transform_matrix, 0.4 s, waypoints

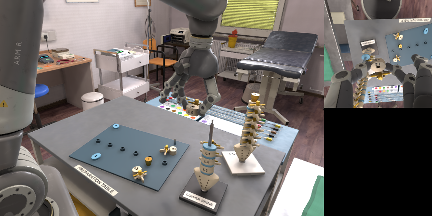R 548 45 1114, 0 4 -100, -20 98 4, 36, tips 0 -30 176, 30 98 175, 0 29 178, -30 100 175. Base. Camera 111 -409 1405, 52 74 -43, 82 -57 1
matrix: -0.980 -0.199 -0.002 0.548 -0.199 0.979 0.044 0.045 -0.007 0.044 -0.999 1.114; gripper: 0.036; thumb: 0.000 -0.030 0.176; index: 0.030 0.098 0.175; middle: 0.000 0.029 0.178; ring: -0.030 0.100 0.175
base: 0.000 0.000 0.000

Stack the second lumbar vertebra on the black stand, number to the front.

matrix: -0.978 -0.206 0.005 0.585 -0.206 0.978 0.033 -0.004 -0.012 0.031 -0.999 1.114; gripper: 0.021; thumb: 0.000 -0.019 0.173; index: 0.030 0.095 0.176; middle: 0.000 0.011 0.173; ring: -0.030 0.099 0.175
